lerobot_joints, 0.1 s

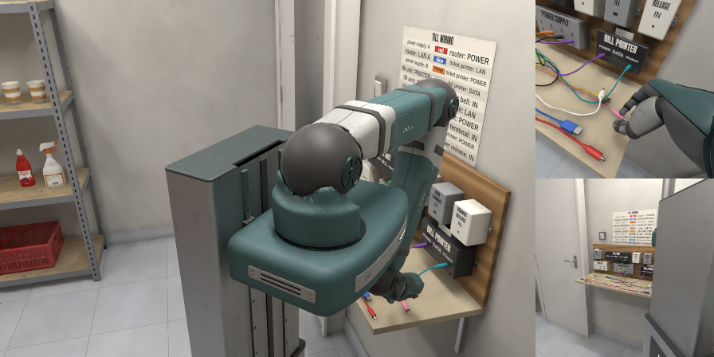R joints -81 82 128 -77 37, 85 361 932, -32 32 -89, 61 79 6, 5, tips 16 32 123, 16 61 124, 6 43 73. Torso joints 936. Base. Camera 341 -522 1664, -53 74 -41, 82 57 -3
{"j1.pos": -81.0, "j2.pos": 81.5, "j3.pos": 127.7, "j4.pos": -76.7, "j5.pos": 36.8, "grip.pos": 5, "thumb_x.pos": 15.6, "thumb_y.pos": 32.3, "thumb_z.pos": 123.2, "index_x.pos": 16.0, "index_y.pos": 61.0, "index_z.pos": 124.4, "middle_x.pos": 6.4, "middle_y.pos": 43.3, "middle_z.pos": 73.2, "t1.pos": 936.2, "forward.pos": 0.0, "left.pos": 0.0, "turn_left.pos": 0.0}

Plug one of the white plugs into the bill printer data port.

{"j1.pos": -82.4, "j2.pos": 79.6, "j3.pos": 127.5, "j4.pos": -73.8, "j5.pos": 28.6, "grip.pos": 0, "thumb_x.pos": 15.7, "thumb_y.pos": 37.1, "thumb_z.pos": 122.4, "index_x.pos": 16.4, "index_y.pos": 55.8, "index_z.pos": 123.1, "middle_x.pos": 6.4, "middle_y.pos": 43.2, "middle_z.pos": 73.2, "t1.pos": 936.2, "forward.pos": 0.1, "left.pos": 0.0, "turn_left.pos": 0.0}
